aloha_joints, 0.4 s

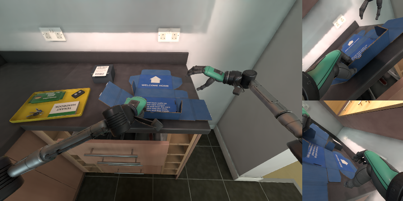R joints 54 37 -38 53 128 -61 -83, 644 -199 87, 30 60 -74, 35 66 67, 80, tips 15 -1 125, 21 94 126, 4 94 125, -13 95 122, -27 93 108. L joints 34 39 -54 131 6 -79 54, 447 55 49, 29 -3 -96, -93 21 -29, 0, tips 16 -41 124, 21 -54 126, 3 -51 124, -13 -48 122, -28 -50 109. Torso joints 306. Base. Head 2 40. Camera 113 3 456, 72 3 -69, 4 -100 0
[0.600, 0.684, -0.948, 2.278, 0.097, -1.371, 0.940, 0.00, 0.016, -0.041, 0.124, 0.021, -0.054, 0.126, 0.003, -0.051, 0.124, -0.013, -0.048, 0.122, -0.028, -0.050, 0.109, 0.951, 0.641, -0.663, 0.932, 2.236, -1.064, -1.454, 0.83, 0.015, -0.001, 0.125, 0.021, 0.094, 0.126, 0.004, 0.094, 0.125, -0.013, 0.095, 0.122, -0.027, 0.093, 0.108, 0.306, 0.000, 0.000, 0.000, 0.037, 0.702]

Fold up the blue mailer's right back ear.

[0.726, 0.636, -0.890, 2.252, 0.307, -1.507, 0.877, 0.00, 0.019, -0.072, 0.106, 0.019, -0.032, 0.115, 0.004, -0.044, 0.120, -0.012, -0.043, 0.119, -0.028, -0.050, 0.109, 0.952, 0.607, -0.662, 0.884, 2.229, -1.053, -1.484, 0.84, 0.015, -0.001, 0.125, 0.021, 0.094, 0.126, 0.004, 0.094, 0.125, -0.013, 0.095, 0.122, -0.028, 0.095, 0.107, 0.305, 0.000, 0.000, 0.000, 0.036, 0.701]
